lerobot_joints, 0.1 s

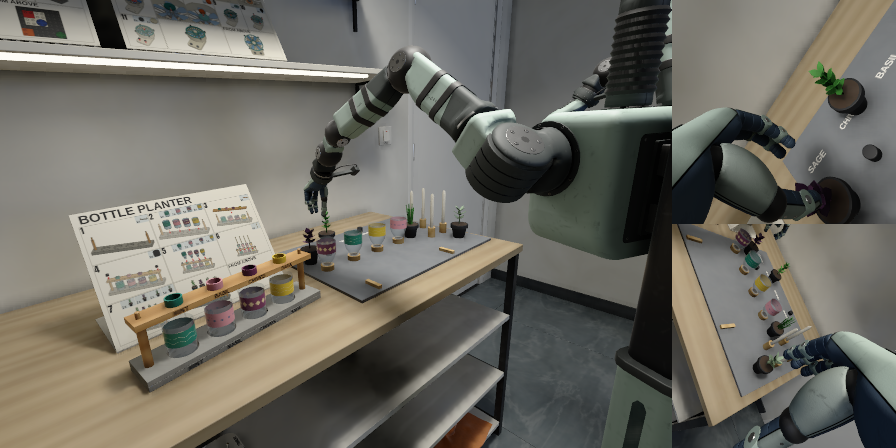R joints 170 -9 -46 121 -69 -34 -42, 389 -236 1132, 1 0 -100, 65 76 1, 81, tips 13 -10 103, 18 89 104, 3 90 105, -11 90 102. L joints 131 7 -31 86 -20 -9 6, 601 410 968, -1 2 -100, -96 -27 0, 44, tips 12 -11 105, 20 -67 106, 5 -68 105, -8 -34 55. Torso joints 711. Base. Camera -389 629 1218, 93 -25 -28, -28 -96 -5
{"right_j1.pos": 169.7, "right_j2.pos": -8.6, "right_j3.pos": -45.7, "right_j4.pos": 121.2, "right_j5.pos": -68.7, "right_j6.pos": -33.9, "right_j7.pos": -41.9, "right_grip.pos": 100, "right_thumb_x.pos": 12.5, "right_thumb_y.pos": -10.3, "right_thumb_z.pos": 103.3, "right_index_x.pos": 17.7, "right_index_y.pos": 89.0, "right_index_z.pos": 104.3, "right_middle_x.pos": 3.3, "right_middle_y.pos": 89.6, "right_middle_z.pos": 105.3, "right_ring_x.pos": -10.5, "right_ring_y.pos": 89.9, "right_ring_z.pos": 102.2, "left_j1.pos": 131.4, "left_j2.pos": 6.6, "left_j3.pos": -30.7, "left_j4.pos": 85.7, "left_j5.pos": -19.8, "left_j6.pos": -8.6, "left_j7.pos": 5.9, "left_grip.pos": 54, "left_thumb_x.pos": 12.5, "left_thumb_y.pos": -11.2, "left_thumb_z.pos": 104.6, "left_index_x.pos": 20.2, "left_index_y.pos": -67.1, "left_index_z.pos": 105.6, "left_middle_x.pos": 5.1, "left_middle_y.pos": -67.5, "left_middle_z.pos": 105.5, "left_ring_x.pos": -8.4, "left_ring_y.pos": -33.6, "left_ring_z.pos": 55.5, "t1.pos": 710.7, "forward.pos": 0.0, "left.pos": 0.0, "turn_left.pos": 0.0}

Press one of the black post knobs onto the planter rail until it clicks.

{"right_j1.pos": 169.8, "right_j2.pos": -8.7, "right_j3.pos": -45.7, "right_j4.pos": 121.2, "right_j5.pos": -68.7, "right_j6.pos": -33.9, "right_j7.pos": -41.9, "right_grip.pos": 100, "right_thumb_x.pos": 12.5, "right_thumb_y.pos": -10.3, "right_thumb_z.pos": 103.3, "right_index_x.pos": 17.8, "right_index_y.pos": 89.0, "right_index_z.pos": 104.3, "right_middle_x.pos": 3.3, "right_middle_y.pos": 89.6, "right_middle_z.pos": 105.3, "right_ring_x.pos": -10.6, "right_ring_y.pos": 89.9, "right_ring_z.pos": 102.2, "left_j1.pos": 124.6, "left_j2.pos": 5.9, "left_j3.pos": -27.2, "left_j4.pos": 80.8, "left_j5.pos": -17.9, "left_j6.pos": -6.2, "left_j7.pos": 7.3, "left_grip.pos": 54, "left_thumb_x.pos": 12.6, "left_thumb_y.pos": -11.1, "left_thumb_z.pos": 104.6, "left_index_x.pos": 20.2, "left_index_y.pos": -67.2, "left_index_z.pos": 105.6, "left_middle_x.pos": 5.1, "left_middle_y.pos": -67.7, "left_middle_z.pos": 105.5, "left_ring_x.pos": -8.7, "left_ring_y.pos": -33.7, "left_ring_z.pos": 55.7, "t1.pos": 710.7, "forward.pos": 0.0, "left.pos": 0.0, "turn_left.pos": 0.0}
